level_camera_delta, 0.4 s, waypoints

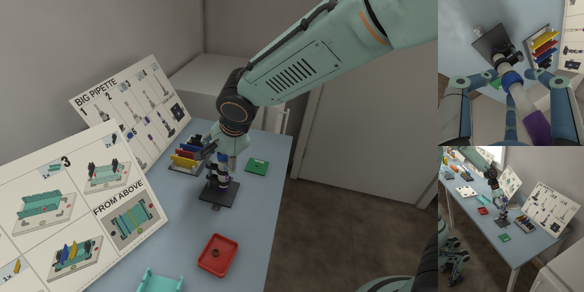R 20 419 512, -8 89 45, -18 -46 87, 54, tips 0 -35 146, 31 17 146, -30 17 147. Camera 574, 1 61 80, 100 -1 0

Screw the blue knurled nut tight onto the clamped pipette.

R501500501499451501499t500500500i500500500m500500501
